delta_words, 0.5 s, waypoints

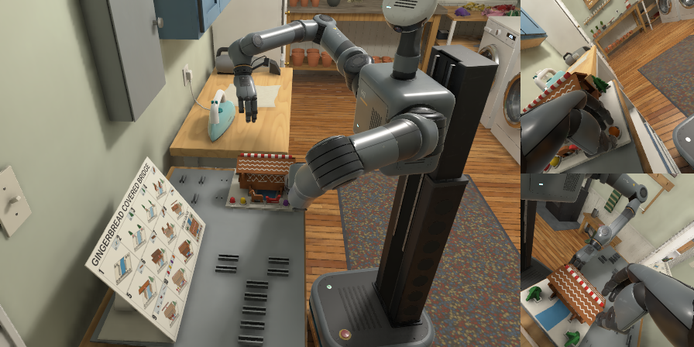R -39 582 1212, 0 100 0, 12 0 -99, 30, tips 16 23 124, 26 70 125, 6 69 125, -13 40 66. L 119 805 1024, -1 99 10, 8 11 -99, 18, tips 16 -30 124, 25 -64 124, 6 -64 125, -13 -40 66. Base. Camera 1638, 0 56 83, 100 1 0

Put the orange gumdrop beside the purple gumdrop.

R right 0 open 1t500500500i500500500m500500500r500500500 L left 6 up 31 near 65 tipaway 0 open 11t500506500i500495500m500494500r500499499 B500500500
